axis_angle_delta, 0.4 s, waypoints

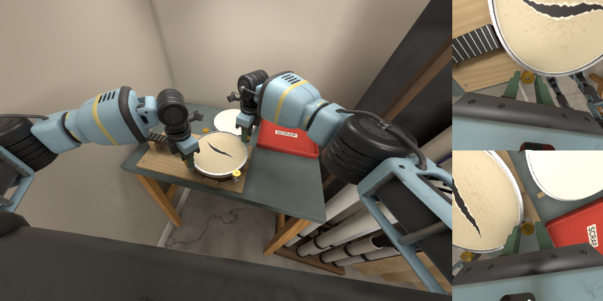R 619 -6 75, 0 0 -100, 92 -39 0, 31. L 472 186 74, -1 0 -100, -63 -78 0, 30. Base. Camera 164 11 501, 65 9 -75, 14 -99 0

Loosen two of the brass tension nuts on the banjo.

right position: 0.0 -0.1 0.0; rotation: 0.00 0.00 1.00 42.3; gripper: 2.0
left position: 0.0 0.0 0.0; rotation: 0.01 0.00 1.00 42.4; gripper: 2.0
base: 0.0 0.0 0.0
